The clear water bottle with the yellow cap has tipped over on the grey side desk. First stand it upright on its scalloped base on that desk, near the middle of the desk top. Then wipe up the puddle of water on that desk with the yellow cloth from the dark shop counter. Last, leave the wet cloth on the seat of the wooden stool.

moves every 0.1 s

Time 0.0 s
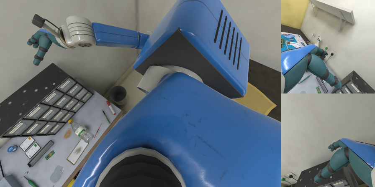C569 R397568315424535446444506583096t515488623i521606624m504606625e514588352 L371583174458532585589494546096t515512623i521394624m504394625e490600134 E442569

R501499500 L501499500
E508498
E529494
E560487
E594480
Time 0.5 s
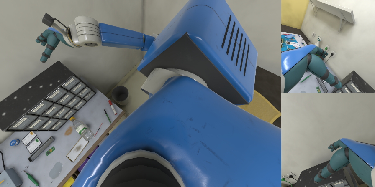C568 R404568323419535453452506587096t515488623i521606624m504606625e525588350 L366584185466532588592494538096t515512623i521394624m504394625e481600134 E447568

R502498499 E624473
E647469
L501498499 E659466
E659466
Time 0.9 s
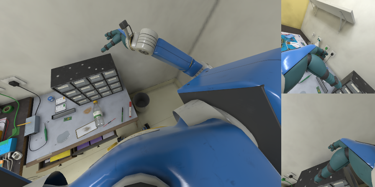C561 R466570357406535502505506600096t515488623i521606624m504606625e582591316 L360586259517532593599494484096t515512623i521394624m504394625e431602156 E479561

E648468
E626473
E596480
E560487
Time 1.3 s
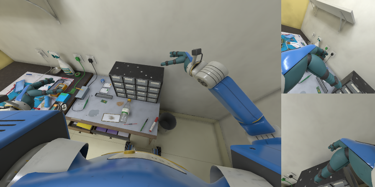C554 R538572352422535552557506582096t515488623i521606624m504606625e615593256 L396588326564532570575494434096t515512623i521394624m504394625e401605201 E511554

hold
hold
hold
hold
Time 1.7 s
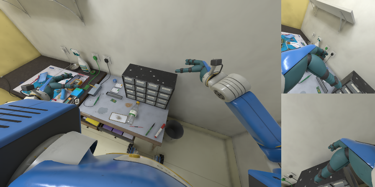C553 R550573347428535560566506575096t515488623i521606624m504606625e617593243 L407588336571532563567494426096t515512623i521394624m504394625e399605211 E517553

hold
hold
R501499498501499498500 L502501498501502501500
R502500498502498496500 L505503498502504502500
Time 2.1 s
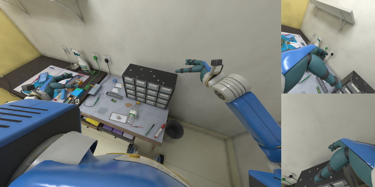C553 R551573347428536560565505575096t515488623i521606624m504606625e617593243 L408589336572532562567495426096t515512623i521394624m504394625e399605211 E517553

R505503496504497493500 L510507498503508504500
R506505495506495490500 L515511498505512506500
R508506493508494488500 L518515498506515507500
R509506493509493486500 L520516498506517508500
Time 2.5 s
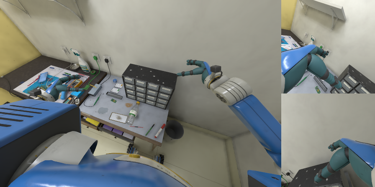C553 R553575346429540558560491579096t515488623i521606624m504606625e620591238 L413594335578534552555504416096t515512623i521394624m504394625e398604211 E517553

R509507493510492485500 L521517498506517508500
R509508493510492484500 L521517498507517509500
R509508493509492484500 L522517499507518509500
R509507493509493484500 L522517499507518509500t500499500i500501500
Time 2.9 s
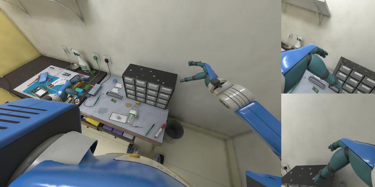C553 R557579343433548557547468582096t515488623i521606624m504606625e624587230 L422601335585540536532517407096t515512623i521394624m504394625e399607215 E517553

R509507493509493485500 L522517499506518509500m500501500
R508508492509492485500 L522517498506517508500
R509507492509492485500 L522517498506518508500t500501500i500499500
R509508493510492485500 L521517498507518509500
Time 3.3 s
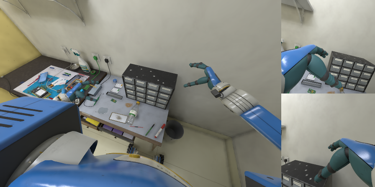C553 R561583341438554556529449581096t515488623i521606624m504606625e628581224 L431609334586547518505528404096t515511623i521395624m504395625e399611222 E517553

R508508493510493485500 L522516499507518509500
R508508493509493484500 L522516498506517509500t500499500
R508507493509493484500 L522516498506517509500
R509507493509492484500 L522517498507517509500t500498500i500502500m500501500
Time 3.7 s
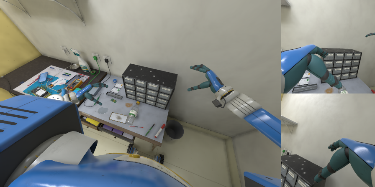C553 R564587339445560558508434575096t515488623i521606624m504606625e629577220 L440617333582557502478535409096t515511623i521395624m504395625e398613230 E517553

R508508492509492485500 L522516498507517508500t500501500i500501500
R508507492509492485500 L523517498506518508500t500501500
R508507492509492485500 L523516498506518509500
R509508493509493485500 L523517498507517509500
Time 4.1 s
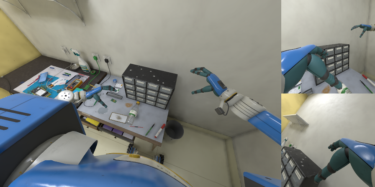C553 R568590336451563561485426565096t515488623i521606624m504606625e631572217 L450625332574567488452539422096t515512623i521396624m504395625e397614240 E517553

R507507494508493486500 L522517498507517509500
R506506494507494488500 L523516498506517508500t500499500
R504503495505496491500 L523516498506518508500
R503502497503498495500 L524516498506517508500
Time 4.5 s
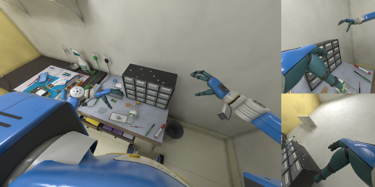C553 R571593334457565563467424555096t515488623i521606624m504606625e631571216 L458632331561576478430538440096t515511623i521396624m504395625e397614250 E517553

R501500498502499498500 L524517498507517509500
R500499499 L523516497507517509500
L523516497507518509500
L523516497506517508500
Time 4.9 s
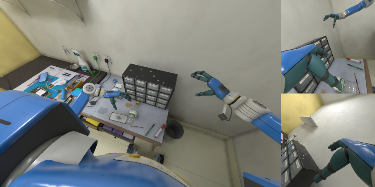C553 R571594334458564564465423554096t515488623i521606624m504606625e631571215 L467640330544585472413533463096t515511623i521396624m504395625e398615261 E517553

L521518499507517508500
L518518501507517508500
L514519503507517509500
L511520505506518509500
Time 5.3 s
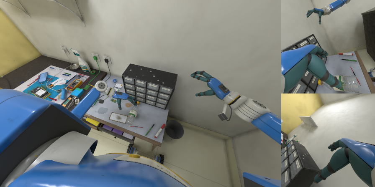C553 R571594334458564564465423554096t515488623i521606624m504606625e631571215 L475648331527592472404525488096t515511623i521396624m504395625e402614272 E517553

L507521507506518509500
L506520508507517508500
L505520508507517508500
L505521507507517508500
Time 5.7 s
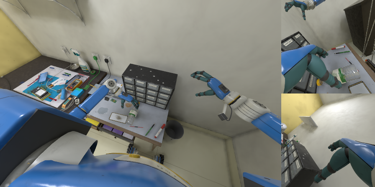C553 R571594334458564564465423554096t515488623i521606624m504606625e631571215 L477658334509597476402513514096t515511623i521396624m504395625e407613283 E517553

L504519507506516508500
L504517506505513507500
L503511504504510505500
L502507502503506503500
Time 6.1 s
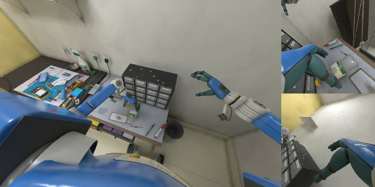C553 R571594334458564564465423554096t515488623i521606624m504606625e631571215 L478665337495598482406501533096t515511623i521396624m504395625e412611291 E517553

L500503500502503501500
hold
hold
hold
